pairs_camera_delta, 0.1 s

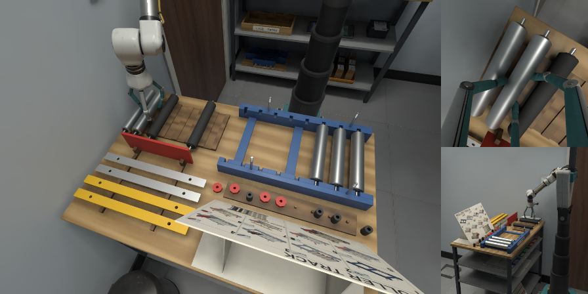R -276 -141 909, -4 53 85, 94 30 -14, 57, tips 0 -22 201, 36 21 200, -35 22 200. Base. Camera 683, -7 -57 -82

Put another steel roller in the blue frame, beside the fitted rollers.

position x=+13 y=-17 z=-36 rotation rx=-0.1 ry=+0.0 rz=+0.0 grip=-14 thumb thumb_x=+0 thumb_y=+22 thumb_z=-6 index index_x=-10 index_y=-19 index_z=-3 middle middle_x=+9 middle_y=-18 middle_z=-3 | base forward=+0 left=+0 turn_left=+0.0
